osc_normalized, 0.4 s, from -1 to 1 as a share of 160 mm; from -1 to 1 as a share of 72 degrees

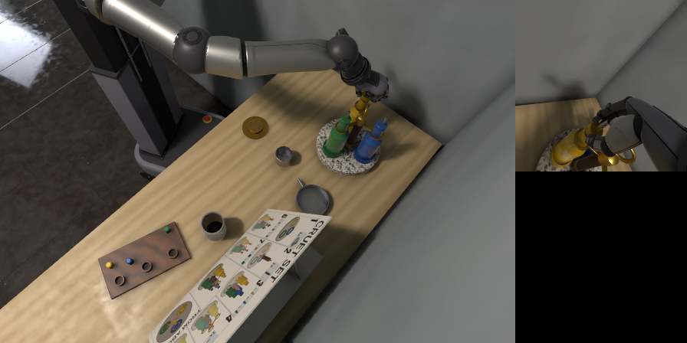R 710 -91 190, 0 20 -98, 99 13 2, 19, tips 12 24 104, 19 54 105, 5 55 105, -8 36 47. Base. Camera 614 -680 873, -13 40 -91, 95 32 0

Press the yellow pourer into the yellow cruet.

[0.003, -0.001, -0.066, 0.000, 0.000, 0.000, 0.91, 0.005, 0.030, -0.017, 0.002, -0.014, -0.001, 0.002, -0.020, -0.011, 0.000, 0.000, 0.000, 0.000, 0.000, 0.000]
